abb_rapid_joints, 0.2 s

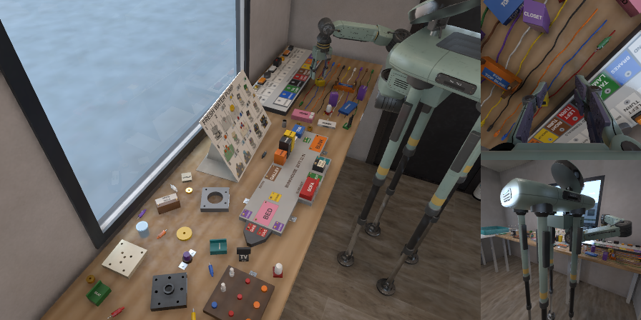R joints 69 105 -74 113 -70 99 -102, 643 -67 919, -1 0 -100, 50 86 0, 49. Torso joints 581. Base. Camera -239 1324 1814, 53 -50 -69, -69 -72 0
MoveAbsJ [68.6,104.6,-73.7,113.1,-69.6,98.7,-101.6], vmax, fine, tool0;
g_MoveTo 49.3;
Set_torso [580.7];
Set_base [0.0,0.0,0.0];

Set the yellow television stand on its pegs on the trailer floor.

MoveAbsJ [71.2,102.6,-76.1,107.2,-73.8,99.2,-114.5], vmax, fine, tool0;
Set_base [-0.1,0.1,0.0];
